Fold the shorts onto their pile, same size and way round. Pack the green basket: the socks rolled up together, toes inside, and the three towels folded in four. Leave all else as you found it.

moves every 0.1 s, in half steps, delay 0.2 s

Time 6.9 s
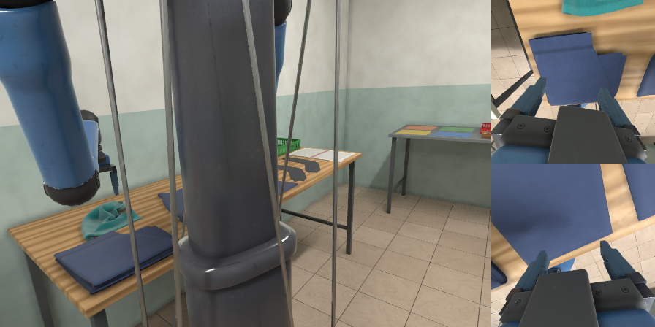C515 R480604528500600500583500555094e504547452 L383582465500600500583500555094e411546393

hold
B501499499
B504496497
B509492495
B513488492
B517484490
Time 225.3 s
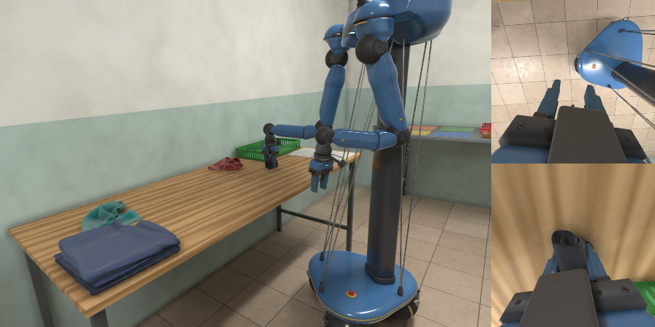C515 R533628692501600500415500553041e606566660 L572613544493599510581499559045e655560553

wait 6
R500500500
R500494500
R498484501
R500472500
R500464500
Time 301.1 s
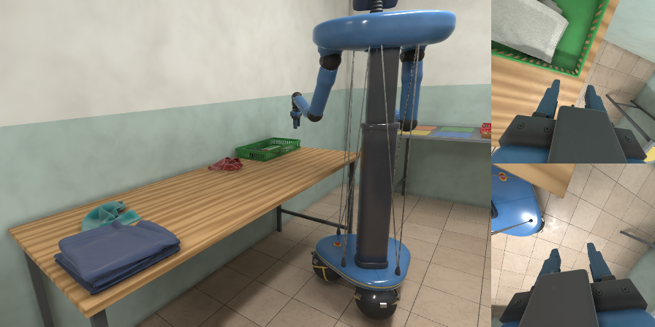C515 R722599755497599515508485598050e727567671 L592587815502598521544480588047e609554728

L481512501499464496500
L481512501499464496500
L479512501499464496500
L479510501498464494500
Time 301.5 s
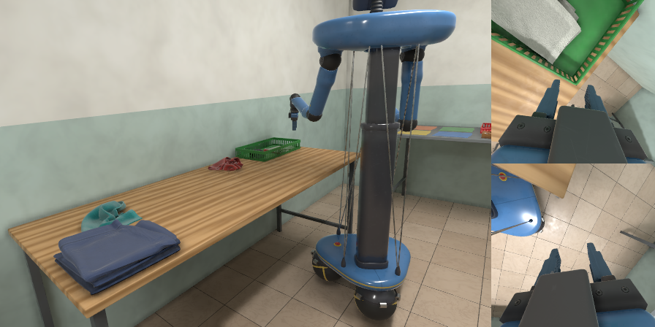C515 R722599755497599515508485598050e727567671 L588589815499598520518480596047e608553728

L481510501498464494500
L481510501499464496500
L481512501499466496500
L481512501499466496500
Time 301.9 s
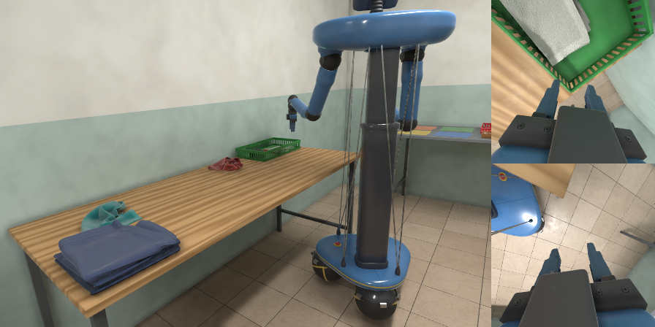C515 R722599755497599515508485598050e727567671 L584592815498598518489482598047e606553729

L481512501499464496500
L481510501499464496500
L480510499498466494500
L479510501498466494503
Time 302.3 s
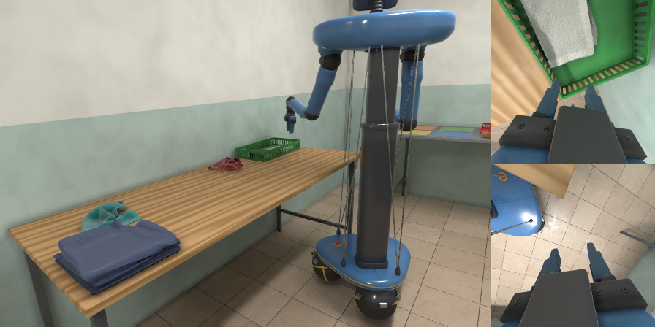C515 R722599755497599515508485598050e727567671 L579595815496599516463484591047e605551731

L481512501499468496500
L481512501499468496500
L481510501499468496500
L481510501499470496500
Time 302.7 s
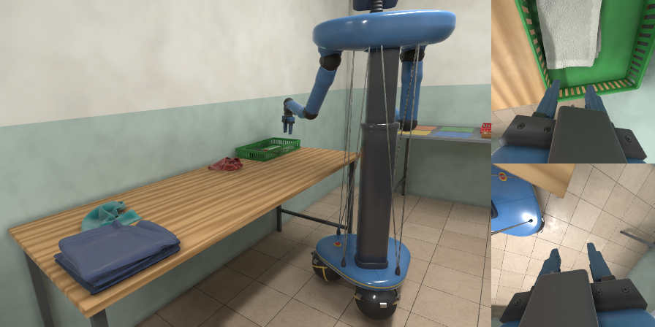C515 R722599755497599515508485598050e727567671 L575598815496599514440487579049e603550732

L483510500499474498500
L487508500499480498500
L492504501499486498500
L494502500499490498500
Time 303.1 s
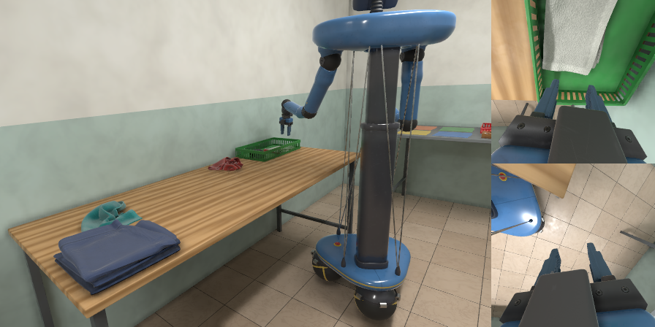C515 R722599755497599515508485598050e727567671 L572600816496599512426489567050e601549733

hold
hold
hold
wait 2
L502500499
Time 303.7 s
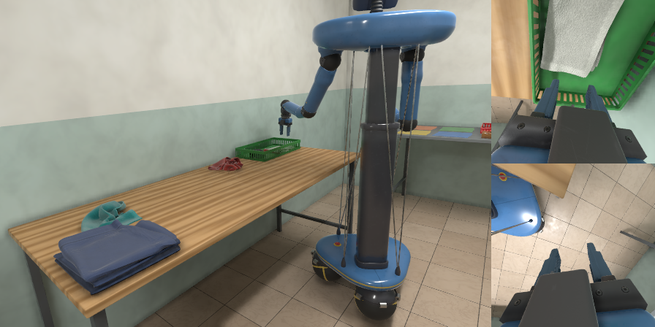C515 R722599755497599515508485598050e727567671 L571600816496599512422490562050e600548734

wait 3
R500504500 L499504498
R500518500e500518500 L499516498e501520497
R500532500e500536500 L500532500e501538497
R500540500e500544500 L500540500e502544499
R500536500e500540500 L501538502e500540500
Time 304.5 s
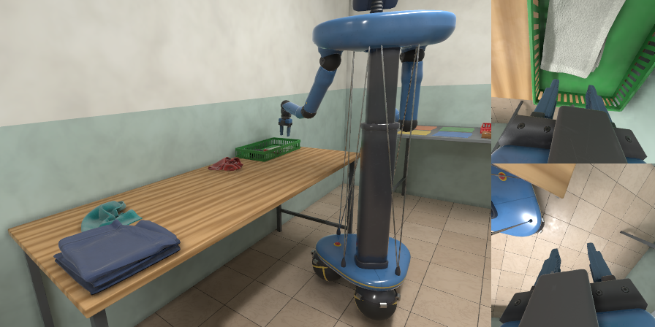C515 R722602755497599515508485599050e727571671 L571603815496599512422490562050e600552734

R500526500e500530500 L500528500e500530500
R500512500
hold
hold
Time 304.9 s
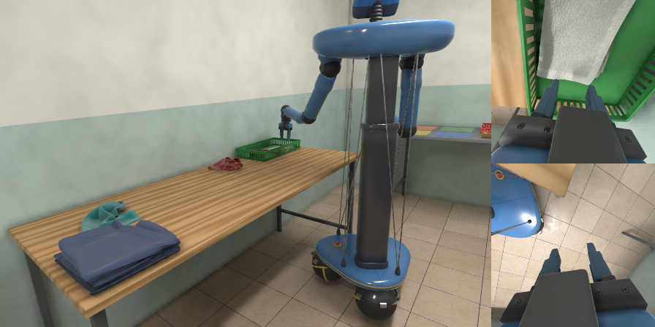C515 R722609756497599515508485598050e727577671 L571610816496599512422490562050e600559734

hold
hold
L501504504498502501500
L503508507496504500500
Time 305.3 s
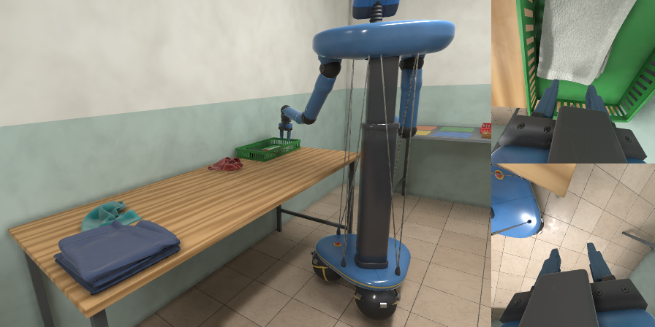C515 R722609755497599515508485598050e727577671 L571610815496599512422490562050e600558734

L502514512493508498500
L503520514492510496497
L505522513490510497500
L505526513490510497500
